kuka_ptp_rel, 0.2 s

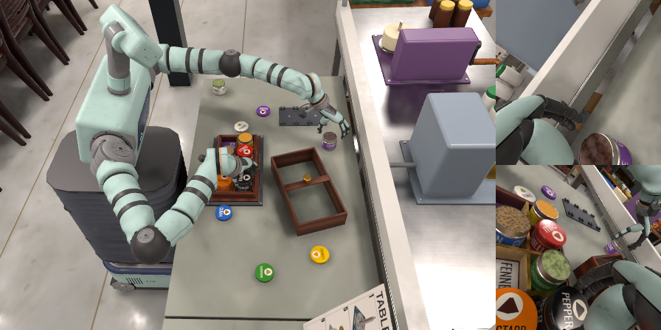R joints 71 81 -50 131 95 -66 45, 471 -162 873, -2 2 -100, 71 71 0, 46, tips 12 10 105, 20 69 105, 4 68 105. L joints 103 22 -67 35 88 -67 41, 766 34 872, 0 0 -100, -97 26 0, 68, tips 13 1 104, 20 -79 106, 5 -80 105. Torso joints 136. Base. Camera 565 -943 1873, -6 64 -77, 100 4 -5

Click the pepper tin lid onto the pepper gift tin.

R: PTP_REL {A1 0.01, A2 -0.03, A3 0.00, A4 -0.12, A5 0.10, A6 -0.01, A7 -0.11}
R: GRIP(31.3)
L: PTP_REL {A1 0.02, A2 -0.26, A3 0.05, A4 -0.54, A5 0.06, A6 0.12, A7 -0.36}
